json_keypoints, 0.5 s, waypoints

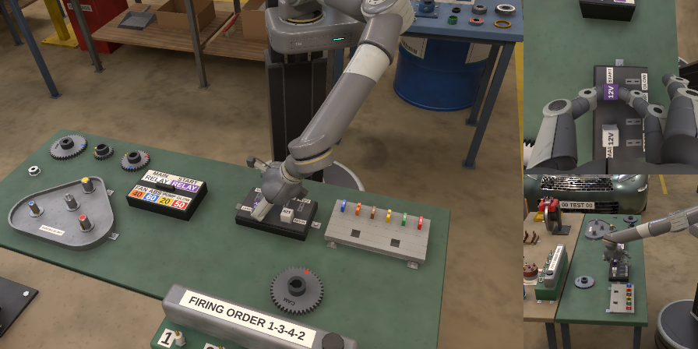R 600 -217 70, -32 -43 -85, -86 50 7, 20, tips 0 -23 174, 30 94 176, 0 21 177, -30 95 176. Base. Camera 1395 -250 914, -73 4 -68, 12 99 -7
{"arm": {"points": [638.6, -166.4, 171.3, 617.3, -227.5, 68.3, 582.8, -207.3, 71.2], "thumb": [0.0, -22.9, 173.9], "index": [30.3, 94.4, 176.1], "middle": [0.0, 20.5, 176.9], "ring": [-30.3, 95.1, 176.5]}, "base": [0.0, 0.0, 0.000]}

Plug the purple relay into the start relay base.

{"arm": {"points": [639.6, -168.0, 159.2, 609.5, -224.0, 56.7, 588.2, -211.1, 58.9], "thumb": [0.0, 12.7, 155.0], "index": [30.3, 95.1, 176.1], "middle": [0.0, -33.9, 141.0], "ring": [-30.3, 95.5, 175.9]}, "base": [0.1, 0.0, 0.000]}
